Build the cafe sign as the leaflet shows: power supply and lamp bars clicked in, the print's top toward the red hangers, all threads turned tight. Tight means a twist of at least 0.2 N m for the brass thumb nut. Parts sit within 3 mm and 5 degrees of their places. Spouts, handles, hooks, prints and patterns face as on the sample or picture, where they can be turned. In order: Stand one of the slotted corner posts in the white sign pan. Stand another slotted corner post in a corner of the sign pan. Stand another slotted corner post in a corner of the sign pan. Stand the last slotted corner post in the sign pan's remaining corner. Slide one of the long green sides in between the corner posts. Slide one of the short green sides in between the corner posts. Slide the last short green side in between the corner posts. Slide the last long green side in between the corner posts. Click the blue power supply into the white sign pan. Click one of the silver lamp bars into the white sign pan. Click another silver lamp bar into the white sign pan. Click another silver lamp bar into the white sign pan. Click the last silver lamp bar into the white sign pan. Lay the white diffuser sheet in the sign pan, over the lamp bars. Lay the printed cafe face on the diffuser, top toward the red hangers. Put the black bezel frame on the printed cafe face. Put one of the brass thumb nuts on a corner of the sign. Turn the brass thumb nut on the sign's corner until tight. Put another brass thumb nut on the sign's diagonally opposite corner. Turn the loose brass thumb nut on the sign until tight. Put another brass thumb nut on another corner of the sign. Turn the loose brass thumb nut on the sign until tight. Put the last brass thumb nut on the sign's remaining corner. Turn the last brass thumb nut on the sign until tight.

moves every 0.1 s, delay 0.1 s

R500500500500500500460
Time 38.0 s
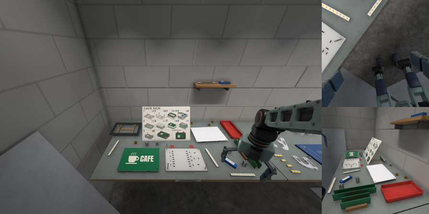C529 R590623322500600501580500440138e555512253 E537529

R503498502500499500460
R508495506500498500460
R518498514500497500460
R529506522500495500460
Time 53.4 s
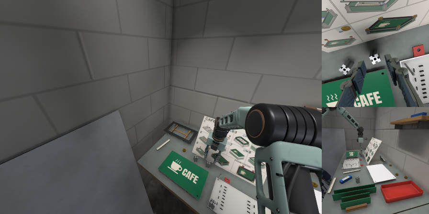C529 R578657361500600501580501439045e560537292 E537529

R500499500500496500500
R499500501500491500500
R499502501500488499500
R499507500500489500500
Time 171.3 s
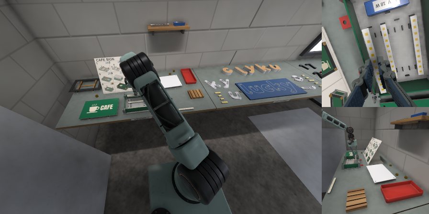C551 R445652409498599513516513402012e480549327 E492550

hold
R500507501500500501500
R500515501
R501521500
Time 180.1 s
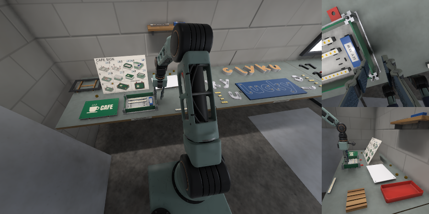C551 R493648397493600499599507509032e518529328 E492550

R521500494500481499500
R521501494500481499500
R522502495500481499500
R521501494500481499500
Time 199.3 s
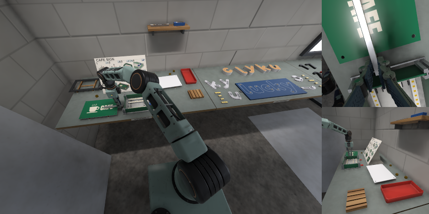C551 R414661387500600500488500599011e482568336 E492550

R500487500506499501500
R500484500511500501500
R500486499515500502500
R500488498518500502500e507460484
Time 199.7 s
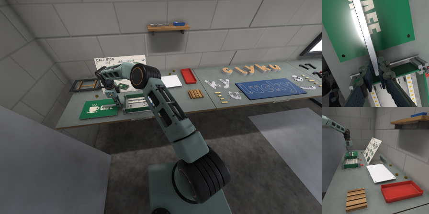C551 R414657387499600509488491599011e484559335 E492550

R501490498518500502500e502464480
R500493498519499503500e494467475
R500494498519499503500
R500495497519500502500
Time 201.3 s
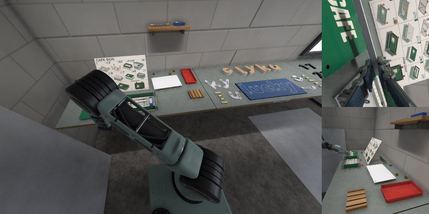C551 R415654384485539591496408539011e456549298 E492550

hold
R500500500
hold
R500501500
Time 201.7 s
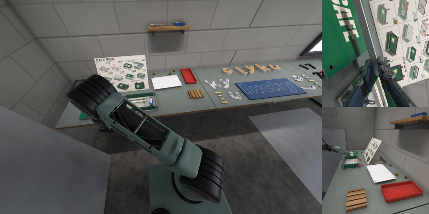C551 R414656384485537592496407537011e455551298 E492550

R500506500
R501511500
R501515500
R500515500
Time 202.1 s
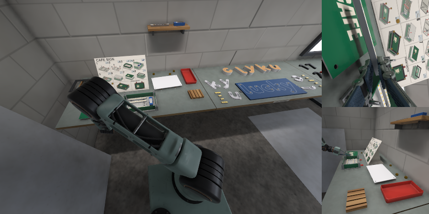C551 R415659384486537592496407537011e454553299 E492550

R500511500
R500507500500500500515
hold
hold
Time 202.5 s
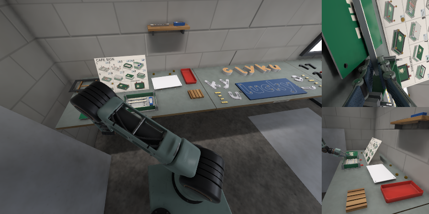C551 R415663384486537592496407537015e453557300 E492550

hold
hold
R501499498
R501498495
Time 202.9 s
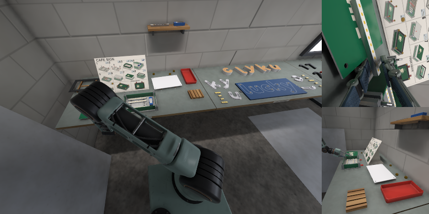C551 R415663384486537592496407537027e453557300 E492550

R501496489
R502494486
R502495488
R501497492
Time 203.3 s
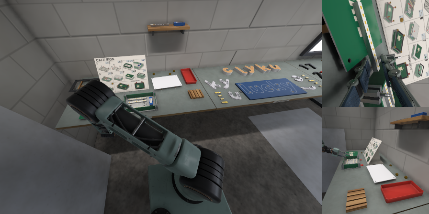C551 R416661380485537592496407537027e453555298 E492550

hold
hold
hold
R500494500499499500500
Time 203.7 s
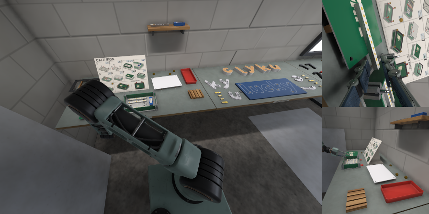C551 R416661378485537592496407537027e453554297 E492550

R499487501497499500500
R497484503492499500500
R494485503486499500505
R494486504483498501500
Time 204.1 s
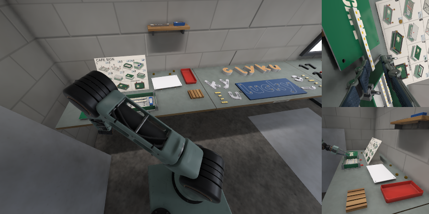C551 R415656379484545588495411544027e457547297 E492550

R494489504482498501500
R493491504482498500500
R492492503482498500500
R493493504482498501500
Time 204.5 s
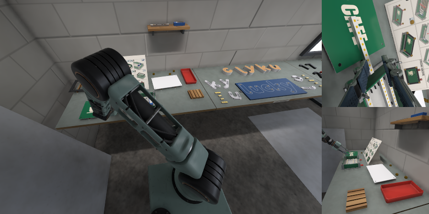C551 R412651380482566573494425566032e467535301 E492550

R493494505482498501500
R492495505482497500500
R492496504481497500500
R493497504481498500500
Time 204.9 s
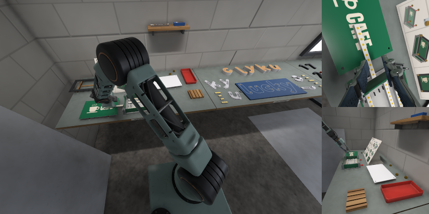C551 R409648382480583553492445583032e477532309 E492550

R493498503481498500500
R493499503481497500500
R494500504482497500500
R494502504482497499500
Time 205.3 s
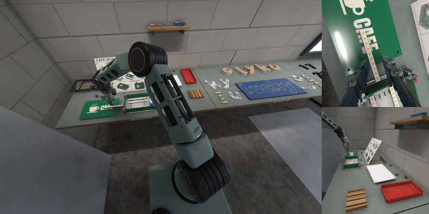C551 R406647384479594527489470595032e489541327 E492550

R493504502483497499500
R495506502485498499500
R497507502489499500500
R497509501493499500500
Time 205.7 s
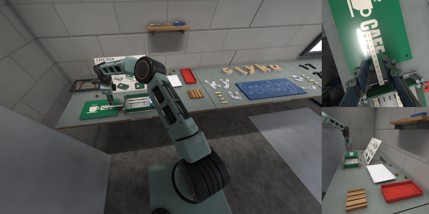C551 R403649385480598503485494599032e489556336 E492550

R498510501496499500500
R499506500498500500500
hold
hold
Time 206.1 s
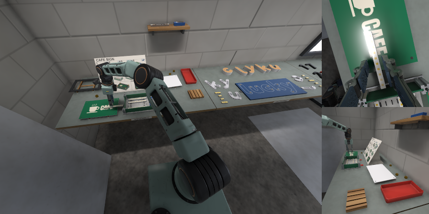C551 R403652385480598497485500599032e486564337 E492550

hold
R499506501
R499511501
R500516500
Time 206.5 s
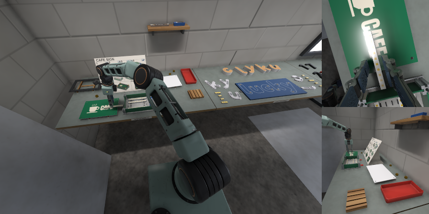C551 R402653385480598497485500599032e486564338 E492550

R500516501
R501514500
R500511500
R500506500
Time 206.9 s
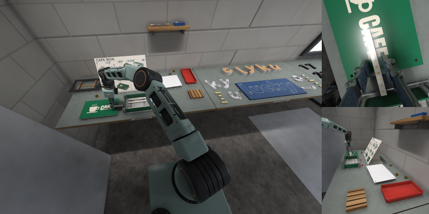C551 R402660385480598497485500599032e485567338 E492550

hold
hold
R501500500500500500468
hold
hold
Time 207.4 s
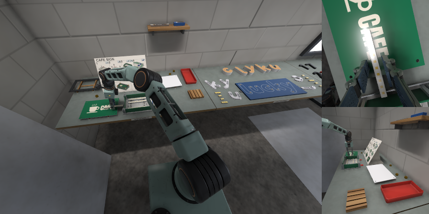C551 R402661385480598497485500599029e485568338 E492550

hold
hold
hold
hold
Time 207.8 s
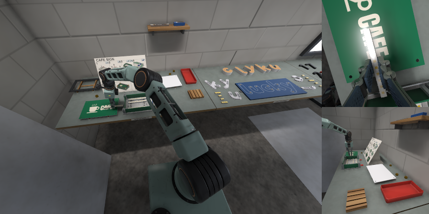C551 R403661385480598497485500599013e485568338 E492550

hold
R500492501
R502483501
R511472502
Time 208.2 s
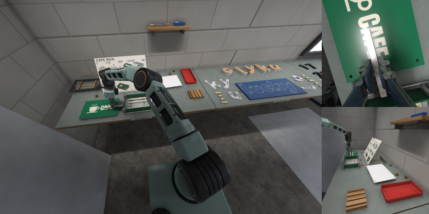C551 R403660385480598497485500599012e486568338 E492550

R521465503
R533466506
R544474507
R551484508e542476504
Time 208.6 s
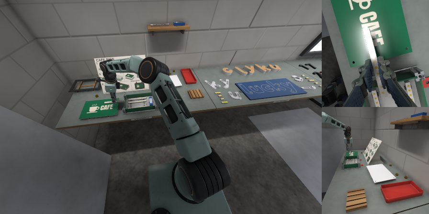C551 R411646387480598498485499599012e494556338 E492550

R553491509e542482504
R554499509499499499500
R551506508
R545516507
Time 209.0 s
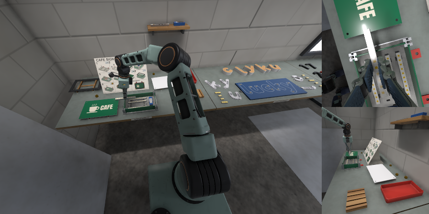C551 R433642391480598498484499599012e512547339 E492550

R535521506
R520521503
R507516501
R501508500
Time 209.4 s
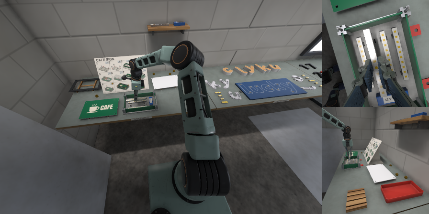C551 R449650393480598497484500599012e521547341 E492550

hold
hold
hold
R500507501
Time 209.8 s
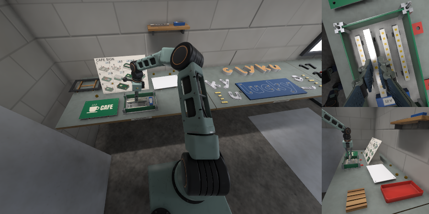C551 R449652394481598497484500599012e521547341 E492550

R500515501
R500521500
R500522500
R500519500
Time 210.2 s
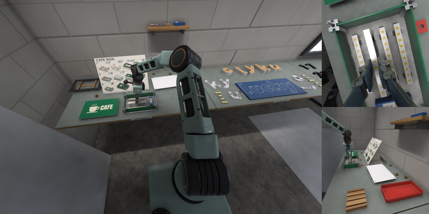C551 R449658394481598497484500599012e521550343 E492550

R500514500
R500510500
R500509500
R499509500
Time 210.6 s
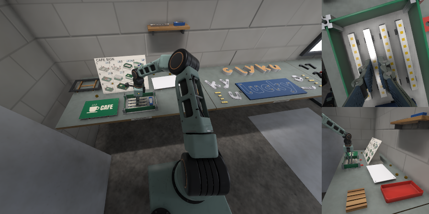C551 R449664394481598497484500599012e520554344 E492550

R499513500
R499515500
R498516500
R498517500
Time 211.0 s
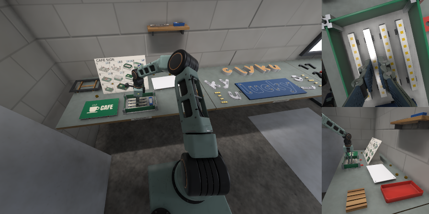C550 R448664395481598497484500599012e519554345 E492550

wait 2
R499514500
R499512500
R499507500
R500503500
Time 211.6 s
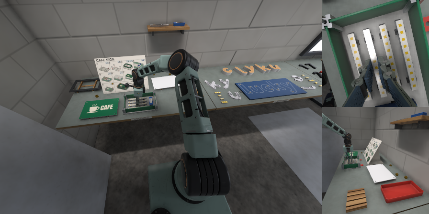C550 R449664395481598497484500599012e519554345 E492550

R500500500
R500498500
hold
hold
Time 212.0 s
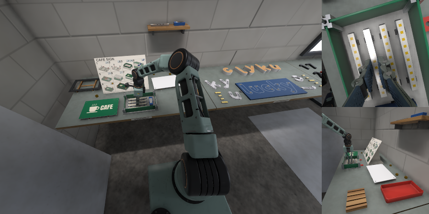C551 R449664394481598497484500599012e520553344 E492550

R500499500500500500510
R500500500500500500504
hold
hold
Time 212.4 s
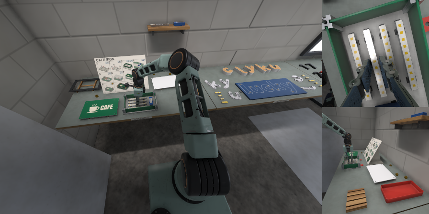C551 R449664394481598497484499599017e520553344 E492550

hold
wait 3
R500494500
R498486499e503495498
R492477495500500499500
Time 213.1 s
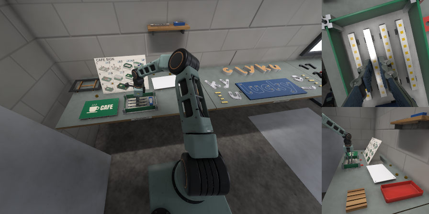C551 R449663394481598497484500599017e520553344 E492550

R485471489501500497517
R475470481501500494500
R468473476501500493500
R464478474501500492500
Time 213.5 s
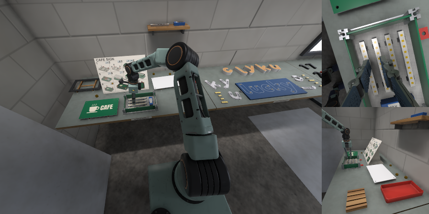C551 R443652389485599498484499599029e515546340 E492550

R463483473501500492500
R466492475501500493500
R472500479501500494500
R483507487500500496500
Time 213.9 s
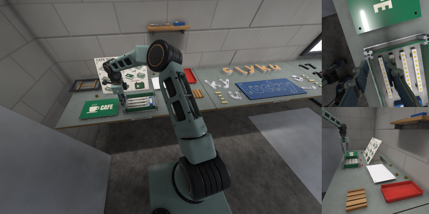C551 R428644378496600500484499599034e500543334 E492550

R492509493
R498507498
R499502500
hold
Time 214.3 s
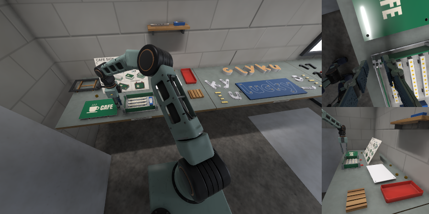C551 R423647374500600500484500599034e494545332 E492550

hold
R500501500500502500500
R500504501500504500500
R500509501500506500500
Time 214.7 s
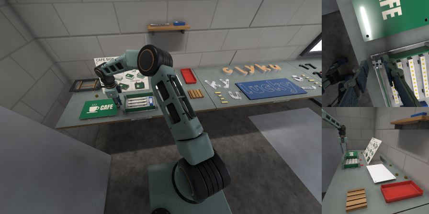C551 R423647374500600500486500599034e494545333 E492550

R501513502500508500500
R501516501500506500500
R499516500500503500500
R499514500
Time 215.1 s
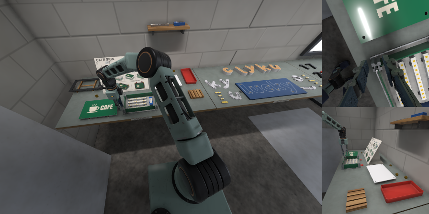C551 R423652374500600500495500600034e492548333 E492550

R500511500
R501506500
hold
hold
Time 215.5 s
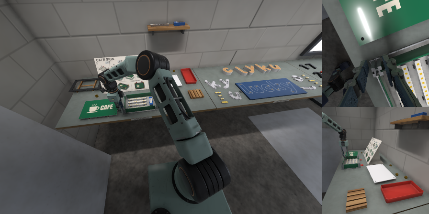C551 R423657374500600500496500600034e491550334 E492550

R500500500500500500466
hold
hold
hold
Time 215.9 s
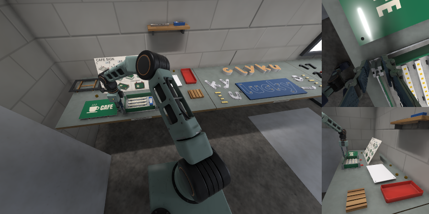C551 R423657374500600500496500600026e491550334 E492550

hold
hold
hold
R500500500500499500500
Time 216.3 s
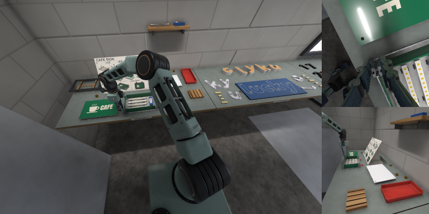C551 R423657374500600500496500600020e491550334 E492550

R500500500500498500500
R500500500500497500500
R500500500500495500500
R500500499500494500500
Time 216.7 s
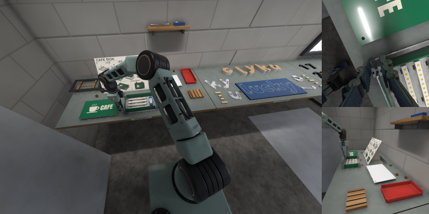C551 R423657374500600500493500600020e492550334 E492550

R500500499501494500500
R500500500500496500500
R500500500500498500511
R500500500500499500500
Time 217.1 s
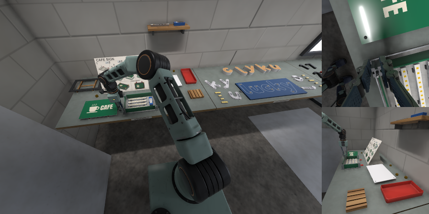C551 R423657374500600501485499599020e492550334 E492550

hold
hold
hold
hold
R500492500e504498501
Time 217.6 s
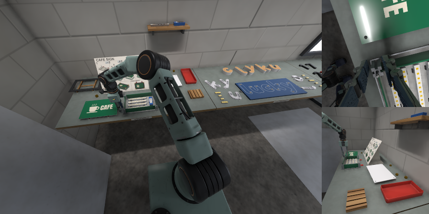C551 R423657374500600501484499599032e492550334 E492550

R502484501
R508477506503501500500
R517474512506501499490
R529475519510502499500
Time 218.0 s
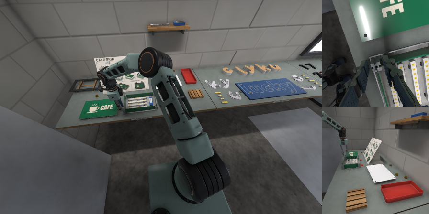C551 R424651375500600502485498599032e494546333 E492550

R539479526513503499500
R545483530514503499500
R546487531515503498500
R546490530515504498500
